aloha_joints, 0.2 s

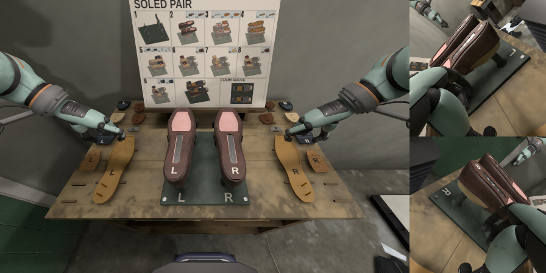R joints 115 98 -90 114 161 -77 -36, 451 -243 142, -3 1 -100, 1 100 1, 33, tips 13 8 93, 13 71 93, 5 36 62. L joints 111 100 -87 115 159 -74 -38, 453 247 139, 0 -3 -100, -4 100 -3, 34, tips 13 -7 92, 13 -71 93, 5 -36 62. Torso joints 121. Base. Head 0 33. Camera 238 0 417, 64 0 -77, 0 -100 0
[1.945, 1.740, -1.521, 2.015, 2.781, -1.285, -0.660, 0.42, 0.013, -0.007, 0.092, 0.013, -0.071, 0.093, 0.005, -0.036, 0.062, 2.001, 1.708, -1.566, 1.997, 2.807, -1.339, -0.635, 0.42, 0.013, 0.008, 0.093, 0.013, 0.071, 0.093, 0.005, 0.036, 0.062, 0.121, 0.000, 0.000, 0.000, 0.002, 0.569]

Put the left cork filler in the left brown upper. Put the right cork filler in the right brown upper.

[1.869, 1.796, -1.534, 1.944, 2.810, -1.339, -0.780, 0.42, 0.012, -0.008, 0.093, 0.013, -0.071, 0.094, 0.005, -0.036, 0.062, 1.921, 1.770, -1.576, 1.933, 2.829, -1.388, -0.767, 0.42, 0.013, 0.008, 0.092, 0.013, 0.071, 0.093, 0.005, 0.036, 0.062, 0.121, 0.000, 0.000, 0.000, -0.001, 0.566]
